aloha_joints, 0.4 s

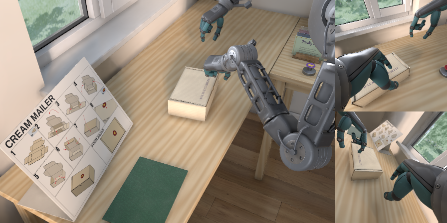R joints -13 79 -14 131 60 -29 5, 411 -243 149, 14 14 -98, 74 64 20, 28, tips 15 17 124, 15 76 125, 6 44 74, -10 41 66. L joints 8 29 -49 128 16 -64 47, 355 -34 118, -9 -40 -91, -93 36 -6, 29, tips 15 -16 124, 15 -76 125, 7 -44 74, -10 -40 66. Torso joints 370. Base. Camera 320 1049 873, 16 -74 -66, -98 -19 -2
[0.139, 0.498, -0.862, 2.242, 0.278, -1.120, 0.826, 0.30, 0.015, -0.016, 0.124, 0.015, -0.076, 0.125, 0.007, -0.044, 0.074, -0.010, -0.040, 0.066, -0.234, 1.383, -0.241, 2.286, 1.051, -0.499, 0.093, 0.29, 0.015, 0.017, 0.124, 0.015, 0.076, 0.125, 0.006, 0.044, 0.074, -0.010, 0.041, 0.066, 0.370, 0.000, 0.000, 0.000]

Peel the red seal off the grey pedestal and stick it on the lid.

[0.228, 0.183, -1.136, 2.100, -0.022, -1.370, 0.797, 0.31, 0.015, -0.016, 0.124, 0.015, -0.078, 0.125, 0.007, -0.044, 0.074, -0.010, -0.040, 0.066, -0.274, 1.425, -0.207, 2.272, 1.130, -0.444, 0.021, 0.29, 0.016, 0.017, 0.124, 0.014, 0.076, 0.125, 0.006, 0.043, 0.074, -0.010, 0.041, 0.066, 0.370, 0.000, 0.000, 0.000]
